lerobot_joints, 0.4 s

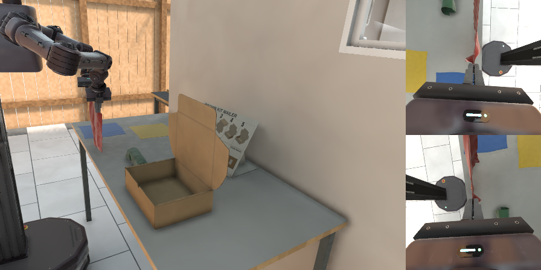R joints 56 63 -76 124 -63 -6 53, 354 -119 1055, 0 44 -90, 100 1 0, 2. L joints 74 64 -96 125 -55 -4 56, 354 119 1056, 0 -44 -90, -100 0 0, 2. Torso joints 919. Base. Camera 137 -1573 1461, 46 82 -34, 88 -47 6
{"right_j1.pos": 56.5, "right_j2.pos": 63.1, "right_j3.pos": -75.6, "right_j4.pos": 124.4, "right_j5.pos": -62.8, "right_j6.pos": -6.1, "right_j7.pos": 52.8, "right_grip.pos": 2, "left_j1.pos": 74.0, "left_j2.pos": 63.8, "left_j3.pos": -95.6, "left_j4.pos": 125.4, "left_j5.pos": -55.1, "left_j6.pos": -3.5, "left_j7.pos": 56.0, "left_grip.pos": 2, "t1.pos": 919.3, "forward.pos": 0.0, "left.pos": 0.0, "turn_left.pos": 0.0}

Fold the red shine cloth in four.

{"right_j1.pos": 56.5, "right_j2.pos": 62.9, "right_j3.pos": -75.7, "right_j4.pos": 123.7, "right_j5.pos": -62.9, "right_j6.pos": -6.0, "right_j7.pos": 52.4, "right_grip.pos": 0, "left_j1.pos": 73.9, "left_j2.pos": 63.5, "left_j3.pos": -95.6, "left_j4.pos": 124.8, "left_j5.pos": -55.1, "left_j6.pos": -3.4, "left_j7.pos": 55.7, "left_grip.pos": 0, "t1.pos": 919.2, "forward.pos": 0.1, "left.pos": 0.1, "turn_left.pos": 0.0}
